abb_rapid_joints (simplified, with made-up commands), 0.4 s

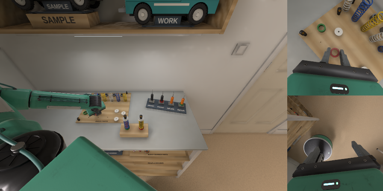R joints 12 78 -16 125 -102 94 -142, 412 -428 146, 0 0 -100, 0 -100 0, 110. L joints 77 93 -111 120 41 -71 -65, 386 594 48, 17 47 -87, 94 -34 0, 32. Torso joints 662. Base. Head 31 41. Camera 124 43 660, 64 38 -66, 51 -86 0
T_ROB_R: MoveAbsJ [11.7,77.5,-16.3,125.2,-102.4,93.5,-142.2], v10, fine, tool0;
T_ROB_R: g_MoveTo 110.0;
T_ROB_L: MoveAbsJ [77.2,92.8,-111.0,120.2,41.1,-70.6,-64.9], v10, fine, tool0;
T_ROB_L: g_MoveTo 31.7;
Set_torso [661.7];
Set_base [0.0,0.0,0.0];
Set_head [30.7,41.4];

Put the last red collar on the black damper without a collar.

T_ROB_R: MoveAbsJ [11.5,77.5,-16.3,125.1,-102.6,93.3,-142.3], v10, fine, tool0;
T_ROB_L: MoveAbsJ [82.9,81.6,-108.8,119.3,45.5,-75.4,-71.5], v400, fine, tool0;
T_ROB_L: g_MoveTo 1.1;
Set_torso [663.3];
Set_base [0.0,-0.1,0.0];
Set_head [30.5,41.4];
